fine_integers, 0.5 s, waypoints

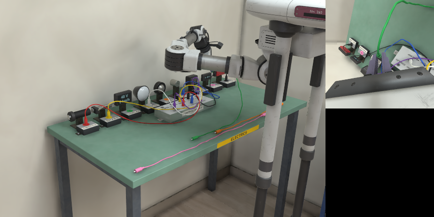R 704 -209 194, -1 -52 -86, -63 67 -39, 12. Base. Camera -553 1283 732, 68 -63 -37, -67 -74 1
70429,-20921,19405,9510,-26888,7439,1245,0,0,0

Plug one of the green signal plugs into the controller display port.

75081,-14337,16405,15427,-21792,5723,27,1,30,1
